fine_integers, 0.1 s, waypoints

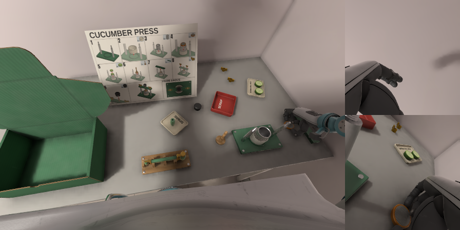R 353 -537 -3, 0 0 -100, 100 -4 0, 25, tips 16 19 107, 16 74 108, 6 44 74. L 580 61 601, 42 -11 -90, -87 22 -44, 96, tips 15 12 123, 21 -106 124, 4 -106 125. Base. Camera 125 -8 559, 52 -6 -85, -12 -99 0
35258,-53694,-307,22644,21758,-14,2467,1585,1920,10686,1635,7416,10757,619,4357,7392,57973,6071,60101,-17314,22260,-5086,9600,1515,1195,12311,2121,-10564,12425,410,-10617,12530,0,0,0

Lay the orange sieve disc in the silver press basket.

35250,-53704,-193,22537,21849,8,1868,1597,2124,10685,1751,6798,10756,621,4358,7405,57993,6006,60038,-17303,22252,-5048,9600,1515,1195,12311,2121,-10563,12425,410,-10616,12530,-4,-18,-3
